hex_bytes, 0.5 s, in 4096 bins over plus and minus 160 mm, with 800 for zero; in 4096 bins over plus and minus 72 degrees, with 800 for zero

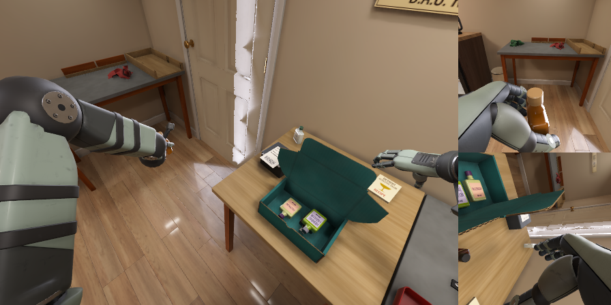R 446 401 321, 30 89 33, -70 -3 71, 81, tips 13 -11 103, 18 89 104, 3 90 105, -11 90 102. L -243 474 532, 29 65 70, 92 1 -39, 50, tips 13 -8 104, 18 -68 106, 3 -71 106, -11 -71 102. Base. Head 7 45. Camera 662, 0 71 71, 100 0 0

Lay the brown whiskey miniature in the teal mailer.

83E617A5C81E8268160008008008008008008008008008008008008008028057FE800800800919800800800800800800800800800800800800800800800800800
